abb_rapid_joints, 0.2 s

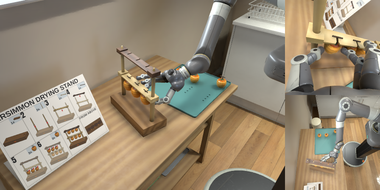R joints 13 73 32 116 -32 -42 46, 539 351 954, 37 77 -53, 92 -21 34, 52, tips 0 -39 176, 30 102 173, 0 37 178, -30 102 172. Torso joints 976. Camera -125 995 1622, 61 -54 -58, -66 -75 1
MoveAbsJ [12.7,73.5,32.2,116.1,-32.1,-42.0,46.1], vmax, fine, tool0;
g_MoveTo 52.2;
Set_thumb [0.0,-38.6,175.6];
Set_index [30.3,102.1,173.1];
Set_middle [0.0,37.0,178.0];
Set_ring [-30.3,102.5,172.2];
Set_torso [975.8];

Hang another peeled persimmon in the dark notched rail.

MoveAbsJ [14.4,73.3,31.9,117.0,-33.9,-42.0,46.5], vmax, fine, tool0;
g_MoveTo 54.1;
Set_thumb [0.0,-39.4,175.6];
Set_index [30.3,121.1,159.1];
Set_middle [0.0,37.4,178.1];
Set_ring [-30.3,118.5,162.2];
